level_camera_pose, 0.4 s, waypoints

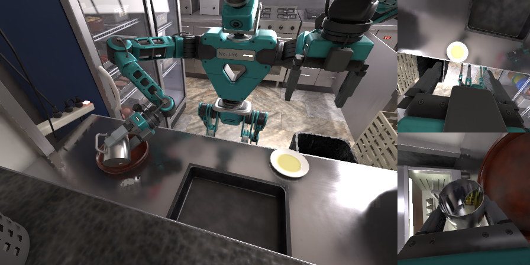R -277 433 421, -75 33 -57, 9 91 41, 75. L 251 229 365, 0 100 0, -96 0 29, 94. Camera 1397, -2 67 74, 100 3 0
R431608355425533443509591541075 L563557341500600500404500529094

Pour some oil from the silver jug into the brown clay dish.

R431608355425532443510591539056
